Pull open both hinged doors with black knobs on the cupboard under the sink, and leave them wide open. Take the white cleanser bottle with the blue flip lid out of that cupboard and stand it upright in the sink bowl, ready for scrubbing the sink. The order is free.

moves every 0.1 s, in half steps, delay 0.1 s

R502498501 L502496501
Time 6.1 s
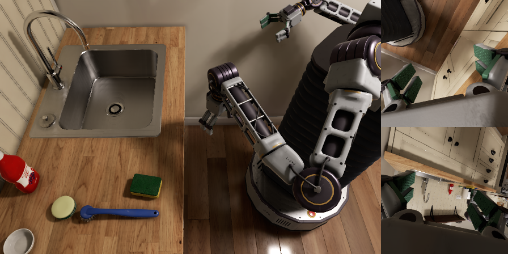C556 R593697515418540458543494410112e735698513 L530705397500600500430500429112e584660312

L501502502502498501500
L498512508504494501500
R504496499 L492528514507488504500
L486546523511484505494
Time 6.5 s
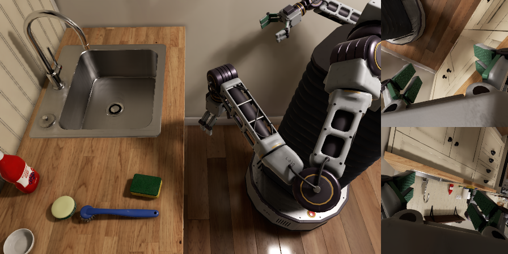C556 R593697515418540458543494410112e734698513 L530708398499600502432501426112e584660312

L483560533514478508500
L481570540518472511481
L482572543521470514500
L486572544523472514477
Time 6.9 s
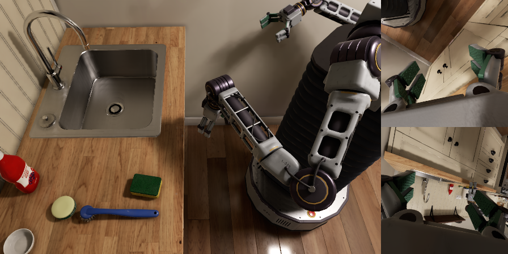C556 R593697515418540458543494410112e735698513 L525722406493599512446506416093e585665314

L491570543523472516500e529540516
L491570543521472516477e532544519
L490572545523472516500e540552527
R502498501 L490574547523472516490
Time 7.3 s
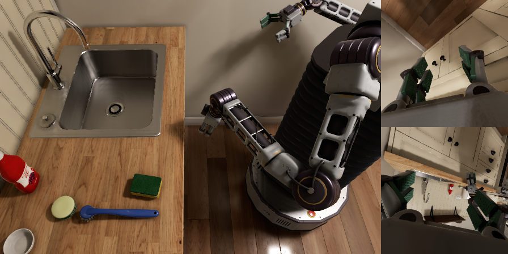C556 R594697515418540458543494410112e735698513 L522737415479595524463515408061e591673318

L490574545523474516500
L488576544525474517500
L486580546525472517500
L484580545525472515500
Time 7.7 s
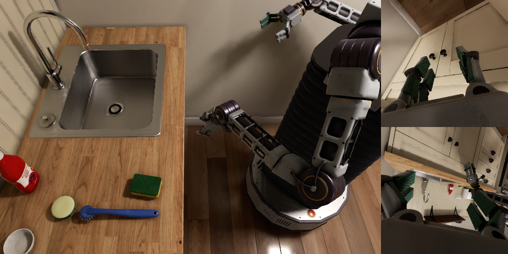C556 R593697515418540458543494410112e735698513 L519754424463587533479527406058e601686326

L484580545523474514500
L484580545523474516500
L487576542521474516500
L488564536519478513500
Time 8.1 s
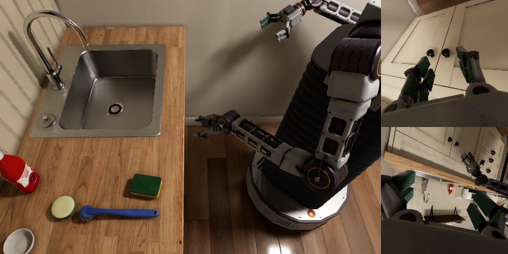C556 R593697515418540458543494410112e735698513 L514774435446575538496543410058e616702347

L491546527516482510500
L495530517510488509500
L500516508
L501504502
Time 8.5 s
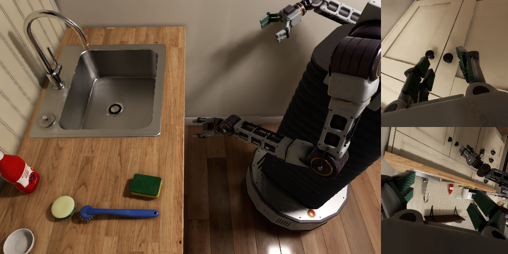C556 R594697515418540458543494410112e735698513 L512782439438569539501550413058e622706357

L501498498500498500500
L501498498
hold
L495504503
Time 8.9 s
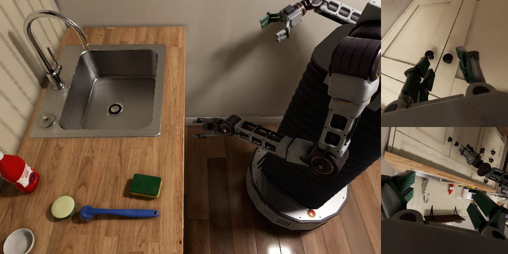C556 R594697515418540458543494410112e735698513 L512782439438568538502550413058e623706359

L483514508
L465530516
L448546524
L443550526
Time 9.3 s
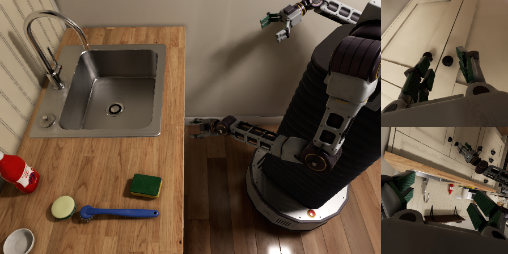C556 R594697515418540458543494410112e735698513 L507787441438568538502550413058e618708362

L450546524
L465532516
L479518509
L491506504
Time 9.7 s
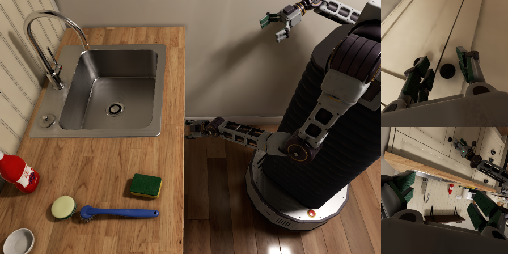C556 R593697515418540458543494410112e735698513 L497797446438568538502550413058e606709372

hold
L502498501
L502498501500500500460
L500498500500500500460
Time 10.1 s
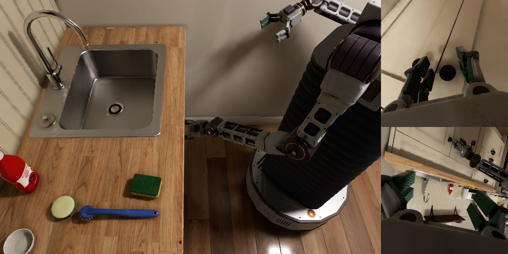C556 R594697515418540458543494410112e735698513 L496798447438568538502550413058e604709374

L501496498500500500460
L502496499500500500460
L502496501502500501467
hold
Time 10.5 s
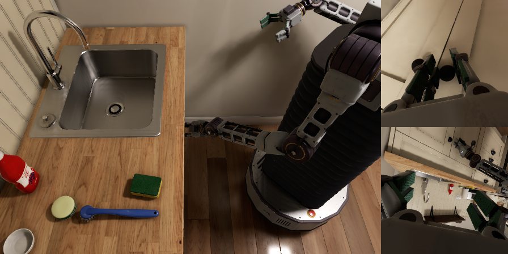C556 R593697515418540458543494410112e735698513 L496798446438569538502550413033e604709374

hold
L508496500500502500500
L517496498500506500500
L535496495501510502500
L554496490501518502500
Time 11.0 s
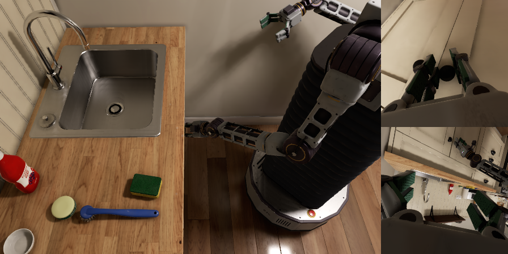C556 R593697515418540458543494410112e735698513 L498798446439569539500550413033e605709372

L581496482501526502500
L598496474501530502500
L605496464501534504500
L604496457499534504500
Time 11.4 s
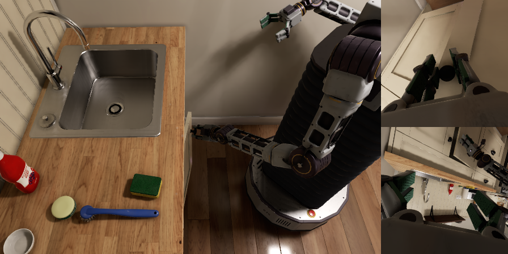C556 R594697515418540458543494410112e735698513 L518798442448567553480550416033e607703351

L600496450499534502500
L596496443499532502500
L592496435501532502500
L589494428501534502500
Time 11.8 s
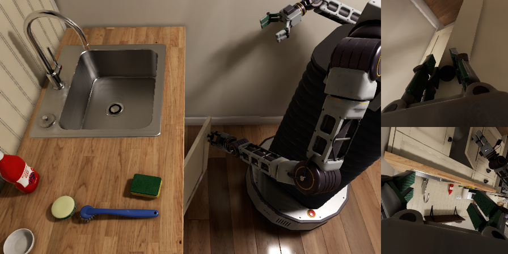C556 R593697515418540458543494410112e735698513 L536798433460566564461551423033e603695336

L583494423499534502500
L577494419499532504500
L571494413501532504500e474444456
L565494410501532504500
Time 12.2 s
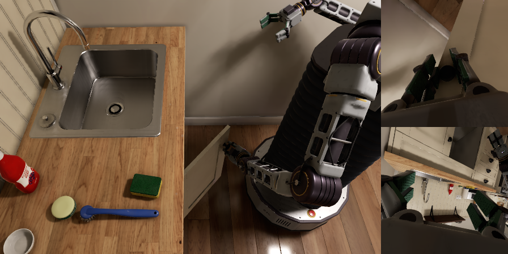C556 R593697515418540458543494410112e735698513 L555798418477565573442551436033e594681323

L559494404501532502500
L553492400501532502500
L546492396501532502500
L538492396501532502500
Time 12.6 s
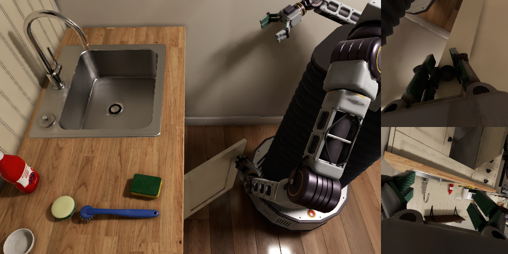C556 R593697515418540458543494410112e735698513 L568798398496563577427551454033e587670317

L532492395501532502500
L525492391501530502500
L519490387501532502500
L512490391501530502500
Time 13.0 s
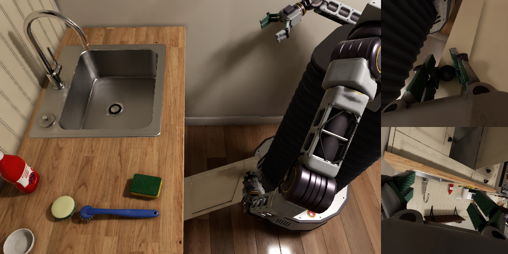C556 R593697515418540458543494410112e735698513 L576799373518562576417551478033e580664316

L505490402503526503500
L501490418503522503500
L499490440501516502500
L500488463501508502500
